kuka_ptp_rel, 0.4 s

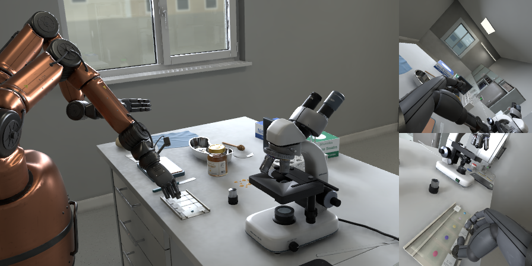R joints -54 81 -54 112 -15 14 140, 479 -157 30, 34 3 -94, 1 -100 -2, 12, tips 14 22 90, 14 56 91, 5 36 62, -8 34 55. L joints 23 37 5 136 -53 -75 85, 468 101 261, 33 -94 11, -94 -32 9, 81, tips 13 10 103, 18 -89 104, 3 -89 105, -11 -90 102. Torso joints 233. Camera 61 -1190 573, 42 86 -30, 89 -46 -5

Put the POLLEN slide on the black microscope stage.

R: PTP_REL {A1 -5.70, A2 6.58, A3 0.46, A4 -3.42, A5 4.72, A6 2.18, A7 5.86}
R: GRIP(15.4)
R: SET_thumb({thumb_x 0.2, thumb_y 1.0, thumb_z -0.1})
